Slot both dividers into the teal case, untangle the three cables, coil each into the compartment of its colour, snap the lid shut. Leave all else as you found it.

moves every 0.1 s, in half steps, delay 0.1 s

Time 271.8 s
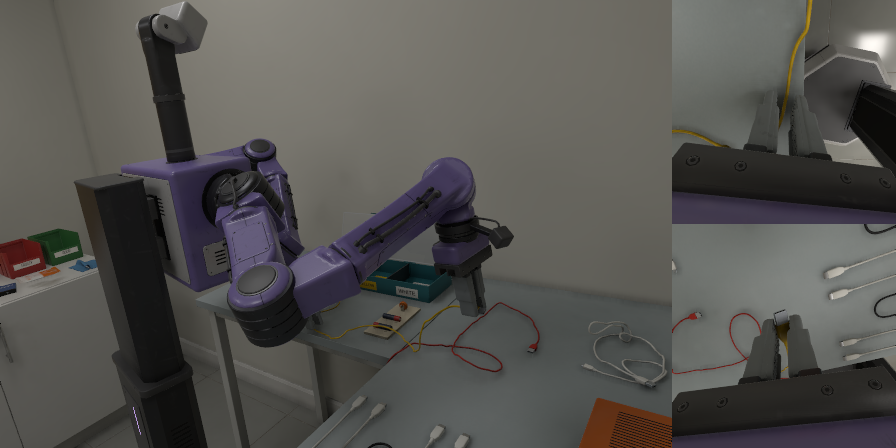C515 R547592430513599495425507434014e468562395 L470637521521597489424510436023e441534592

L499448516500498500500
L497432527500492500500e474444529
L499430536498482501500
L496448542497460507500
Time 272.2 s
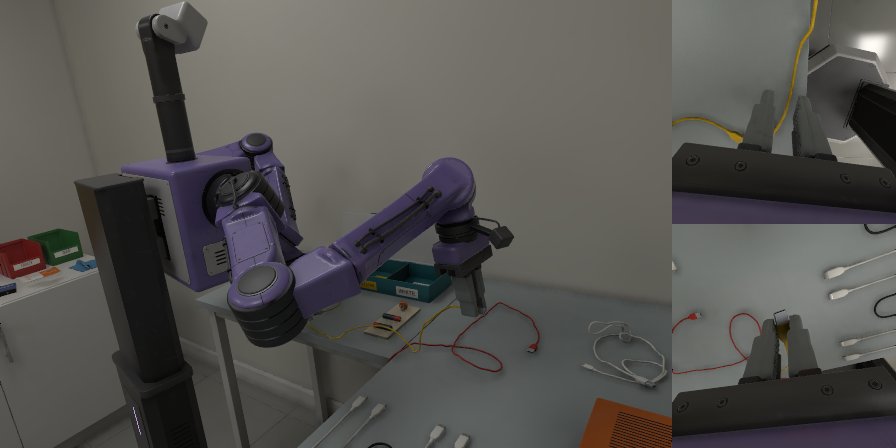C515 R547592430513599495425507434014e468562395 L470630524521597490425510435023e439530595

L496470542497438510500
L495490544497422512500
L494500546495412514500
L495506548495410514500
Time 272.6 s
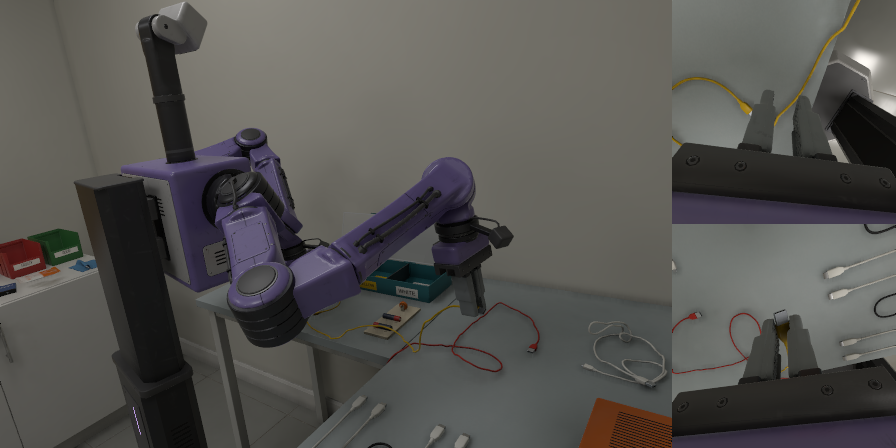C515 R547591430513599495425507434014e468562395 L470625530519598494449505414023e435526600

L495510551495408514500
L494512549497408512500
L492512550497408512500
L492510547497410512500
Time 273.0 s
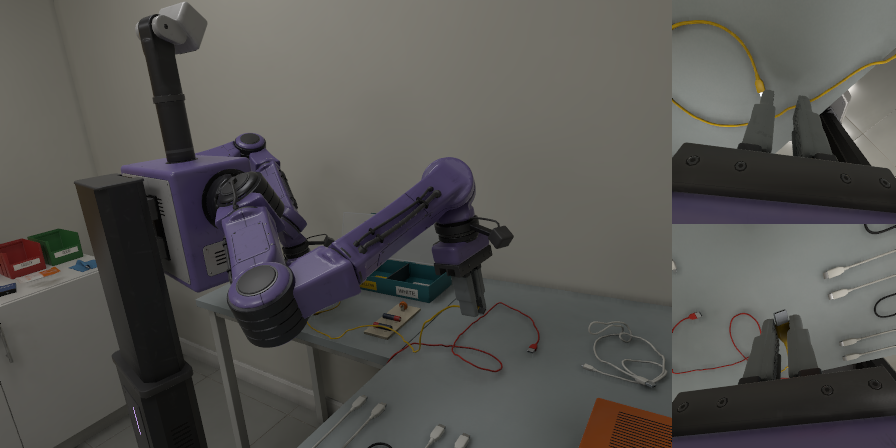C515 R547591430513599495425507434014e468562395 L469627538514599500495501400023e432530604

L493510545497416512500
L495506534497440510500
hold
L499502508500486503500
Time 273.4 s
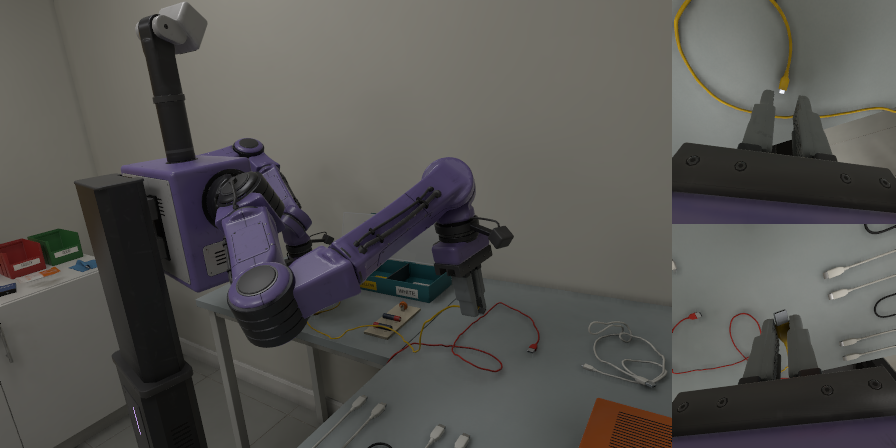C515 R547591430513599495425507434014e468562395 L468628544507600502536500407023e429534608

hold
L500500500
hold
hold
L504516499498508504500
